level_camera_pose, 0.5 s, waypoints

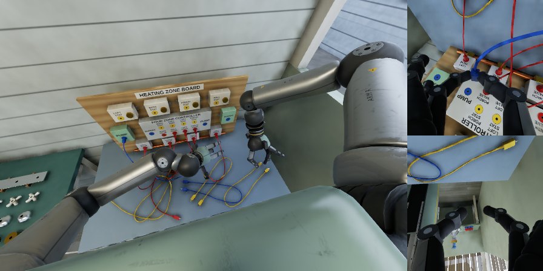R 269 588 276, 27 81 -52, 93 -8 36, 25, tips 0 -22 145, 23 102 129, 0 21 146, -23 101 130. L 9 590 338, 26 73 64, -91 40 -9, 6, tips 0 12 144, 23 -77 145, 0 -12 146, -23 -78 145. Base. Camera 775, 0 80 60, 100 0 0
R567647319527581448593492536025t500500500i500500500m500500500r500500500 L502647334526573564409540491006t500500500i500500500m500500500r500500500 B500500500

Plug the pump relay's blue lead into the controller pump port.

Rt500500499r500501499 L505647364526572564409540491000t500464474m500552453r500499500
